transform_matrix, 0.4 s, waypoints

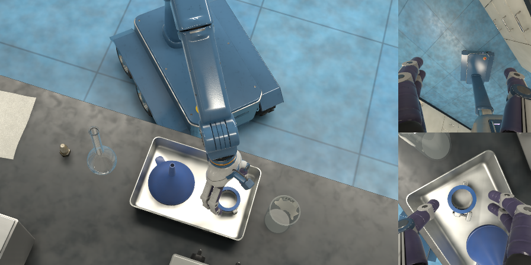R 721 -330 70, 29 5 -96, 33 -94 5, 80, tips 0 -51 146, 12 46 147, -12 47 146. L 547 225 391, 0 0 -100, 0 -100 0, 126, tips 0 75 145, 12 -74 147, -12 -74 147. Camera 1007 -639 1295, -34 24 -91, 46 89 6
right matrix: 0.898 0.329 0.291 0.721 0.329 -0.943 0.051 -0.330 0.291 0.050 -0.955 0.070; gripper: 0.080; thumb: 0.000 -0.051 0.146; index: 0.012 0.046 0.147; middle: -0.012 0.047 0.146
left matrix: 1.000 0.000 -0.004 0.547 0.000 -1.000 0.000 0.225 -0.004 0.000 -1.000 0.391; gripper: 0.126; thumb: 0.000 0.075 0.145; index: 0.012 -0.074 0.147; middle: -0.012 -0.074 0.147

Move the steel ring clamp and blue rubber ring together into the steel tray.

right matrix: 0.900 0.330 0.285 0.720 0.329 -0.943 0.052 -0.329 0.286 0.047 -0.957 0.152; gripper: 0.076; thumb: 0.000 -0.047 0.146; index: 0.012 0.047 0.147; middle: -0.012 0.047 0.147
left matrix: 1.000 0.000 -0.001 0.547 0.000 -1.000 0.000 0.225 -0.001 0.000 -1.000 0.391
